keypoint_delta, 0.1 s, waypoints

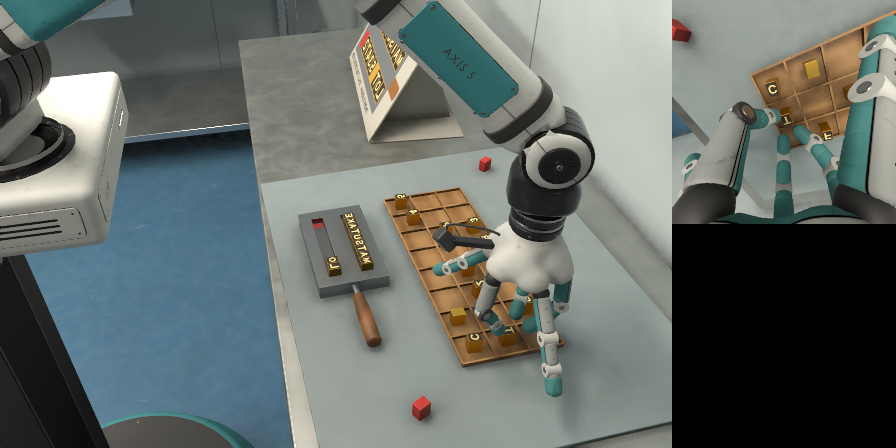R 201 599 560, -4 100 -2, 89 5 45, 24, tips 0 -20 146, 112 -36 130, 12 16 147, -12 16 147, -113 -37 129. Base. Camera 656, -2 61 79, 100 4 0

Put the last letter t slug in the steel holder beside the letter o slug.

R499506505504500502495500498i502499498m500500500r500500500l500500500 B500500500
